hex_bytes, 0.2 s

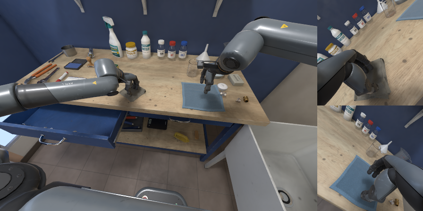R 208 333 407, 1 100 0, 13 0 99, 50, tips 17 13 124, 26 79 125, 6 80 125, -16 80 121. L -142 435 487, 2 100 3, -36 4 -93, 40, tips 17 -19 124, 26 -75 125, 6 -75 124, -15 -75 121. Camera 626, 0 76 65, 100 0 0

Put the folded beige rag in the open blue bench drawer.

8008008008008008007BC8008008008008008008008008008008008007FD80A880800800800975800800800800800800800800800800800800
